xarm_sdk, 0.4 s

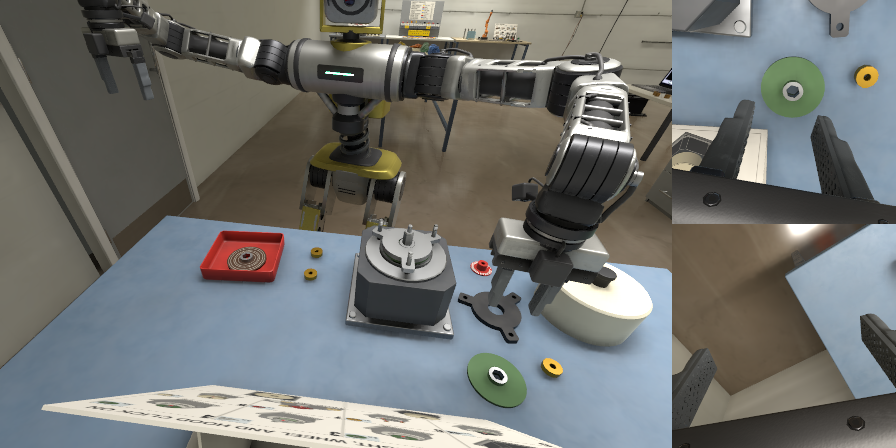R 350 -420 332, 0 0 -100, 7 100 0, 110. L 498 426 158, -1 -1 -100, -10 100 -1, 44. Base. Camera 875 290 498, -77 -29 -57, -37 93 2
right.set_servo_cartesian([350.5, -420.5, 331.6, 179.9, -0.2, 175.8])
right.set_gripper_position(850)
left.set_servo_cartesian([497.9, 425.8, 158.5, -179.6, -0.4, -174.4])
left.set_gripper_position(343)
base.move(0.0, 0.0, 0.0)

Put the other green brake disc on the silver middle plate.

right.set_servo_cartesian([350.6, -420.3, 331.8, 179.9, -0.2, 175.8])
left.set_servo_cartesian([509.6, 444.3, 72.0, -179.7, 0.2, -176.8])
base.move(0.1, 0.0, 0.0)
